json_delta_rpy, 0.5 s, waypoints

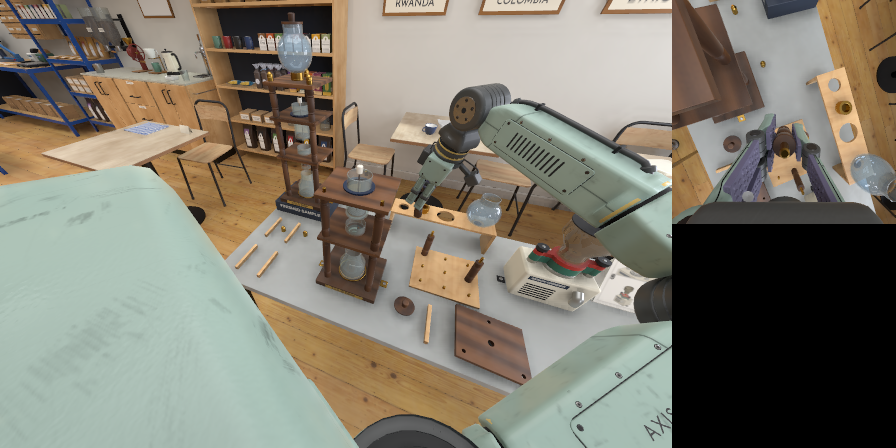R 703 276 273, 10 28 -96, 99 11 13, 20. Base. Head 48 42. Camera 212 62 616, 50 55 -67, 74 -67 0

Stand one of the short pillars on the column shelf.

{"arm": {"position": {"x": -37.2, "y": 77.6, "z": 117.3}, "rotation": {"roll": 5.5, "pitch": 2.5, "yaw": -5.6}, "grip": 0.12}, "base": {"forward": 0.1, "left": 0.1, "turn_left": 0.0}, "head": {"pan": -0.1, "tilt": 0.0}}
